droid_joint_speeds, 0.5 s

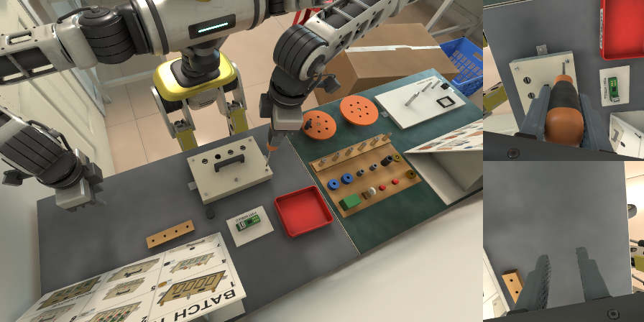R joints 100 97 -98 127 -89 93 -55, 292 -391 913, 0 0 -100, -100 9 0, 30. L joints 117 18 -100 100 115 -85 141, 385 18 1015, 0 0 -100, 89 -46 0, 29. Torso joints 359. Base. Camera 607 -212 1451, -40 26 -88, 48 88 5

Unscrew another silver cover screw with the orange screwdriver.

[0.00, 0.00, 0.00, 0.00, 0.00, 0.00, 0.00, 0.73, -0.18, 0.07, 0.27, 0.20, -0.13, -0.17, -1.88, 0.99, 0.002, 0.000, 0.000, 0.000]
